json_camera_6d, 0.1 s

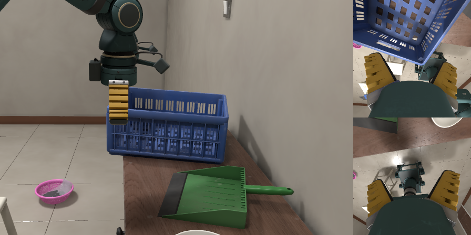R -118 -8 725, -6 95 32, 15 32 -93, 87. L -164 -125 1198, -6 95 32, 15 32 -93, 87. Camera 522, 6 -95 -32
{"right": {"position": [-0.118, -0.008, 0.725], "rotation": [0.987, 0.004, 0.161, 0.151, 0.323, -0.934], "gripper": 0.087}, "left": {"position": [-0.164, -0.125, 1.198], "rotation": [0.987, 0.004, 0.161, 0.151, 0.323, -0.934], "gripper": 0.087}}

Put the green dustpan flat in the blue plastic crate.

{"right": {"position": [-0.118, -0.008, 0.725], "rotation": [0.987, 0.004, 0.161, 0.151, 0.323, -0.934], "gripper": 0.087}, "left": {"position": [-0.164, -0.125, 1.198], "rotation": [0.987, 0.004, 0.161, 0.151, 0.323, -0.934], "gripper": 0.048}}
